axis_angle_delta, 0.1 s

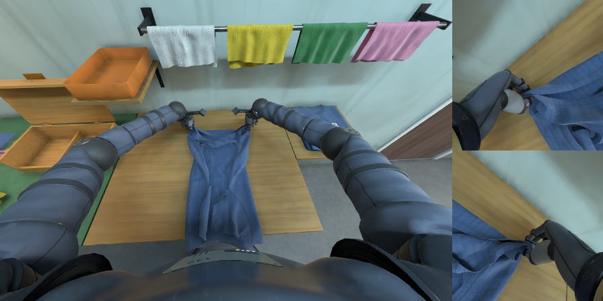R 707 -155 844, -7 0 -100, 100 0 -7, 0, tips 16 42 122, 21 57 125, 4 56 124, -12 53 122, -28 55 109. L 706 157 843, -7 0 -100, -100 0 7, 0, tips 16 -43 122, 20 -57 125, 4 -58 124, -12 -54 122, -28 -56 109. Base. Head -3 54. Camera 124 -4 1445, 58 -3 -81, -5 -100 0

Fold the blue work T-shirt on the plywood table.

right position: 0.2 0.0 -0.7; rotation: 0.09 1.00 -0.02 1.7; gripper: 0.1; thumb: 0.1 0.9 -0.4; index: -0.1 -0.7 -0.2; middle: 0.0 -0.2 -0.1; little: 0.0 0.0 0.0
left position: 0.1 0.0 -0.7; rotation: -0.21 0.98 0.03 1.8; thumb: 0.0 -0.8 -0.3; index: 0.0 0.8 -0.3; middle: 0.0 0.3 -0.1; ring: 0.0 -0.1 0.0; little: 0.0 -0.1 0.0
base: 0.0 0.0 0.0
head: 0.1 0.0
